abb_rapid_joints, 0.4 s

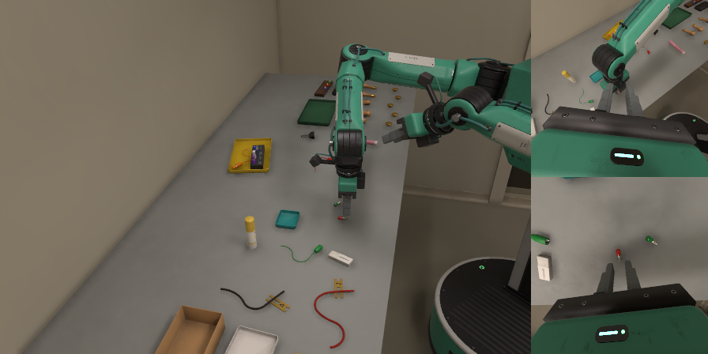R joints 104 49 -112 99 97 -77 -88, 601 -286 44, 0 0 -100, -70 -72 0, 21. L joints 102 16 -83 93 106 -47 157, 564 -179 299, 10 -78 -61, -97 7 -24, 24. Torso joints 537. Camera 1309 458 832, -43 -71 -55, -83 55 -7
T_ROB_R: MoveAbsJ [103.8,49.0,-112.3,99.5,97.1,-77.0,-87.9], vmax, fine, tool0;
T_ROB_R: g_MoveTo 21.0;
T_ROB_L: MoveAbsJ [102.5,15.7,-83.0,93.1,106.4,-47.4,157.5], vmax, fine, tool0;
T_ROB_L: g_MoveTo 24.2;
Set_torso [537.0];

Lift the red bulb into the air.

T_ROB_R: MoveAbsJ [102.2,48.4,-114.1,99.0,95.7,-74.5,-87.3], vmax, fine, tool0;
